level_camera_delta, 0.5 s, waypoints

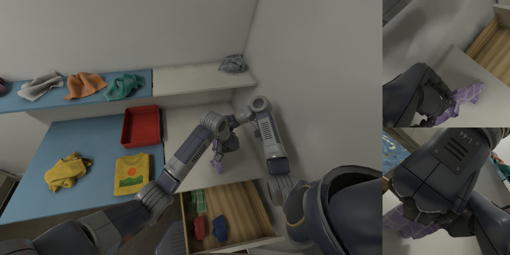R 130 584 393, -14 99 6, -98 -14 -11, 0, tips 19 44 123, 20 59 124, 8 53 126, -13 50 121, -27 52 109. L 142 583 317, -19 97 17, -98 -19 2, 0, tips 13 -33 124, 17 -47 124, 4 -46 126, -12 -47 122, -27 -49 109. Base. Head -10 52. Camera 1549, 0 79 61, 100 0 0

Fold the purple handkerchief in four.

R499515509498508500500t502536478i500481492m497487493r500500500l500500500 L494514509501508499500t504481494i502511495m501506497r500500500l500500500 B500500500
